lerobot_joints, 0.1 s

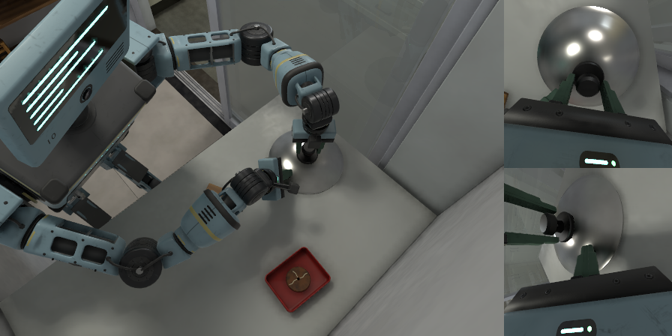R joints 98 -10 -67 67 -119 56 42, 550 255 37, 20 71 -68, 50 -67 -56, 0. L joints 113 50 -71 87 -96 101 155, 572 339 69, -1 0 -100, 87 50 -1, 48. Torso joints 317. Base. Camera 706 -201 976, -24 40 -89, 87 50 -1
{"right_j1.pos": 97.9, "right_j2.pos": -10.3, "right_j3.pos": -67.4, "right_j4.pos": 67.3, "right_j5.pos": -118.7, "right_j6.pos": 55.8, "right_j7.pos": 41.9, "right_grip.pos": 0, "left_j1.pos": 113.4, "left_j2.pos": 50.4, "left_j3.pos": -71.3, "left_j4.pos": 87.5, "left_j5.pos": -96.4, "left_j6.pos": 101.3, "left_j7.pos": 155.5, "left_grip.pos": 44, "t1.pos": 317.5, "forward.pos": 0.0, "left.pos": 0.0, "turn_left.pos": 0.0}

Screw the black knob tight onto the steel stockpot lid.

{"right_j1.pos": 97.7, "right_j2.pos": -10.6, "right_j3.pos": -67.7, "right_j4.pos": 66.3, "right_j5.pos": -118.6, "right_j6.pos": 55.9, "right_j7.pos": 41.5, "right_grip.pos": 0, "left_j1.pos": 113.2, "left_j2.pos": 50.4, "left_j3.pos": -71.1, "left_j4.pos": 87.4, "left_j5.pos": -96.4, "left_j6.pos": 101.2, "left_j7.pos": 159.0, "left_grip.pos": 44, "t1.pos": 317.3, "forward.pos": -0.1, "left.pos": 0.3, "turn_left.pos": 0.0}
